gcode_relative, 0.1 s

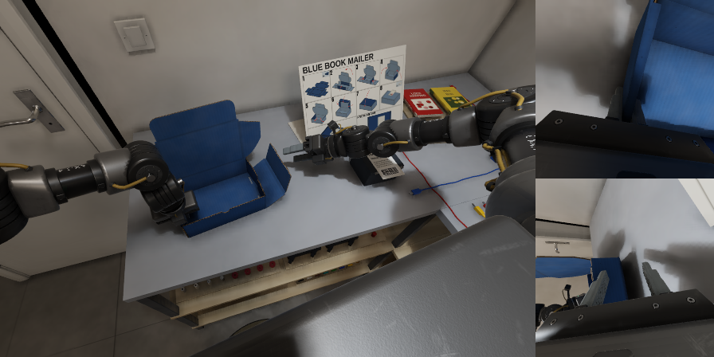R 591 -304 80, 53 68 -51, 2 -62 -79, 59. L 533 76 20, 23 1 -97, 3 -100 0, 9. Base. Camera 119 -28 669, 56 -23 -80, -37 -93 0

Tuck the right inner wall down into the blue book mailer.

T1 G91 G1 X-1.5 Y-0.4 Z0.3
T2 G91 G1 X0.0 Y0.0 Z0.0 A0.0 B0.0 C0.0 S0.4
